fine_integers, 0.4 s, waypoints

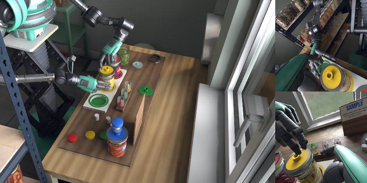R 403 -90 101, 22 80 -56, 96 -26 0, 96, tips 15 -9 124, 23 102 125, 7 102 125, -10 40 66, -21 39 59. L 431 -28 188, 0 0 -100, 49 87 0, 79, tips 16 -1 124, 24 -93 126, 6 -97 125, -10 -40 66, -22 -39 60. Base. Camera 806 -1079 963, -14 74 -65, 97 25 7
40340,-9022,10150,-18746,-14349,-10034,9600,1530,-910,12397,2333,10197,12516,667,10222,12503,-979,4030,6607,-2109,3892,5947,43066,-2766,18826,8004,30379,78,7885,1553,-128,12431,2387,-9345,12553,613,-9681,12516,-995,-4024,6572,-2158,-3902,5960,0,0,0

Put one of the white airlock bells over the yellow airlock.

40347,-8996,10193,-18749,-14354,-10030,9600,1560,-886,12345,2325,10143,12519,673,10220,12505,-993,4050,6598,-2082,3885,5951,49150,-2878,17603,-1016,31354,-32,4668,1471,-1681,12425,2384,-7547,12543,609,-7675,12513,-999,-4015,6569,-2130,-3905,5966,-3,-2,1
